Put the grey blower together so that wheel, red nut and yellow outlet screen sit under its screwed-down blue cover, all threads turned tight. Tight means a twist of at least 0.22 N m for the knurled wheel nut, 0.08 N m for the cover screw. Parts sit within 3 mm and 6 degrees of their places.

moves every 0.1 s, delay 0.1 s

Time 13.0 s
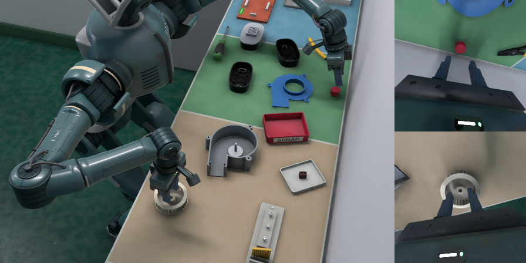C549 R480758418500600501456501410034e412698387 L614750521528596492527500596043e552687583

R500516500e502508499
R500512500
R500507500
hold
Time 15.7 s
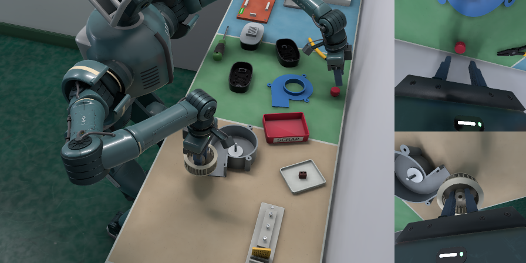C549 R503744438499600501456500410022e442681390 L614750521528596492527500596043e552687583

R541501535500500499500e550487525
R540501534e546492526
R535504531e541498525
R528507524e531501520
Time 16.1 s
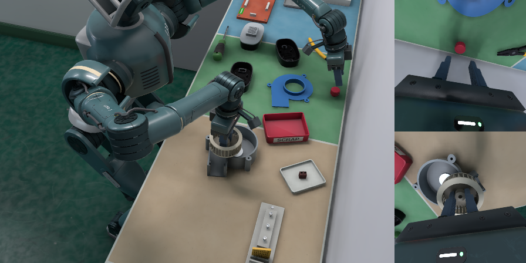C549 R522744455499600501456500410022e469676403 L614750521528596492527500596043e552687583

R517508514
R508506506
R502504501
hold
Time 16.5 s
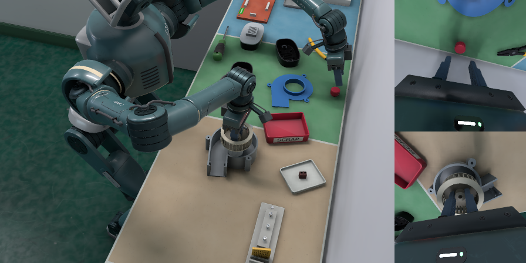C549 R526747459500600501456501410022e474677407 L614750521528596492527500596043e552687583

hold
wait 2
R500506500
R501512501
R501511501
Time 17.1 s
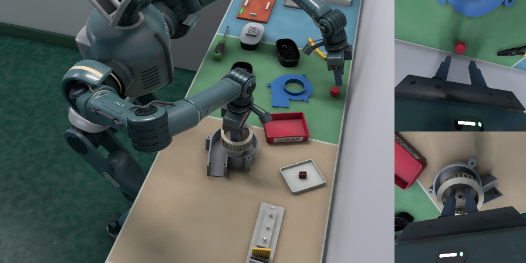C549 R526748459500600501456501410022e475678407 L614750521528596492527500596043e552687583

R500507500
R500506500
R500507500
R500510500
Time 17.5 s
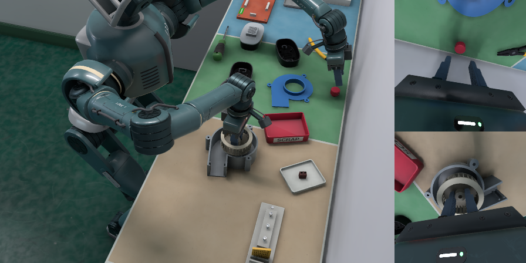C549 R527752459500600501456501410022e476680407 L614750521528596492527500596043e552687583

R500513500
R500515500
R500515500
R500511500
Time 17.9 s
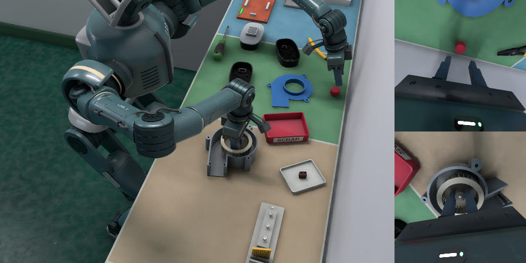C549 R527758459500600501456501410022e478683406 L614750521528596492527500596043e552687583

R500506500
hold
hold
R500501500500501500510
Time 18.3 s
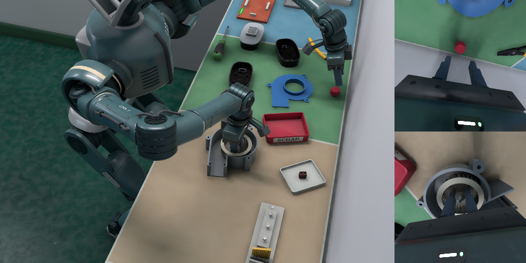C549 R527760459500600501456501410022e478684406 L614750521528596492527500596043e552687583

hold
R500501500500500500500
hold
R500499500 L500501500
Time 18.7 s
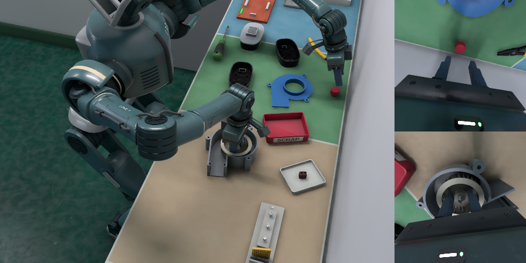C549 R527761459500600501455501411032e478684406 L614750521528596492527500596043e552687583

R500495500 L499508499
R500490500 L498517498
R500479499501501500500e493488500 L498521498
R499470498503503500540 L498520499
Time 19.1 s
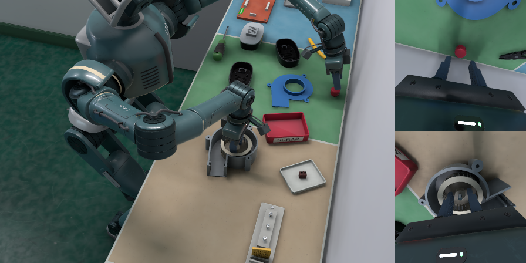C549 R527757459500600501455501411032e477683406 L613755520528596492527500596043e552688583

R496469493507510500540 L499518499
R492476488513517500540 L500516499
R489487483518523501534 L500511499
R488495481522526503500 L500507500
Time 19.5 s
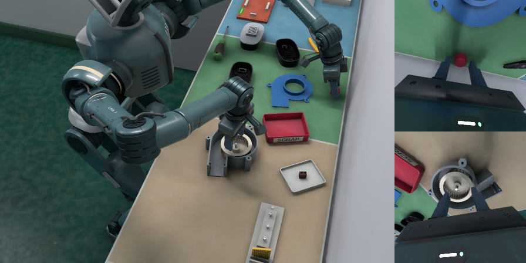C549 R524746455502599516440513421055e468680401 L613763520528596492527500596043e553691582

R487498480524528506500
R487499479523527509500e460521479 L500501500500500500496
R487499478524527511500e462520484
R488499479524526513500 L500500500500500500496
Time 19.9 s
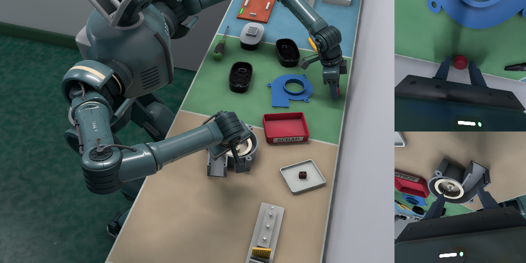C549 R519744446505588547412526460076e451689390 L613764520528596492527500596039e553692582

R487503479525524515500 L500500500500500500496
R487507479524521516500 L500499500
R489511481521517515500 L500499500500500500496
R492513485517513513500 L500500500
